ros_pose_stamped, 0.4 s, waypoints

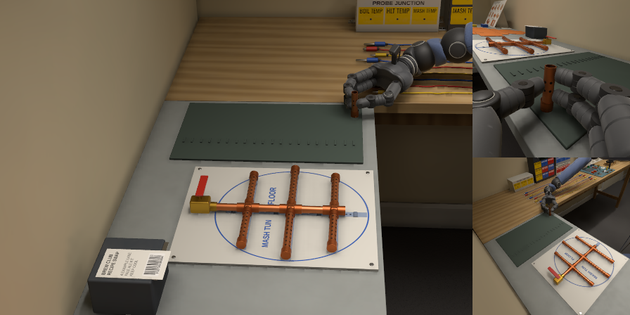R 746 -381 45, 19 98 -8, 98 -19 3, 9, tips 0 -19 176, 15 12 177, -15 11 178. Base. Camera -16 1129 913, 51 -69 -52, -82 -57 -5
pose: {position: {x: 0.7464, y: -0.3810, z: 0.0454}, orientation: {x: -0.561, y: -0.476, z: -0.530, w: 0.421}}
gripper: {position: 0.0086}
thumb: {thumb_x: 0.0000, thumb_y: -0.0193, thumb_z: 0.1756}
index: {index_x: 0.0152, index_y: 0.0125, index_z: 0.1769}
middle: {middle_x: -0.0152, middle_y: 0.0112, middle_z: 0.1775}
base: {forward: 0.0000, left: 0.0000, turn_left: 0.000}

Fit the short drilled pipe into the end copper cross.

pose: {position: {x: 0.7399, y: -0.3704, z: 0.0702}, orientation: {x: -0.550, y: -0.497, z: -0.538, w: 0.400}}
gripper: {position: 0.0000}
thumb: {thumb_x: 0.0000, thumb_y: -0.0041, thumb_z: 0.1694}
index: {index_x: 0.0152, index_y: 0.0009, index_z: 0.1722}
middle: {middle_x: -0.0152, middle_y: -0.0025, middle_z: 0.1716}
